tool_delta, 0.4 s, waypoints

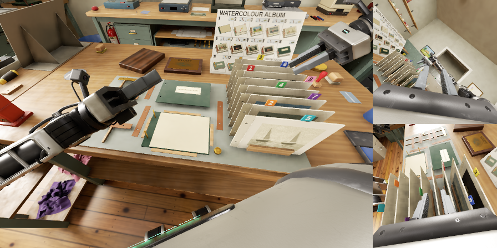R 331 208 385, -70 71 9, 13 0 99, 30. L -66 158 245, 86 -35 38, 10 -61 -78, 30. Base. Head -20 52. Camera 434, 0 79 62, 100 0 0

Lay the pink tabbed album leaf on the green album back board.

R500500500 L473475485519519458500 B500500500
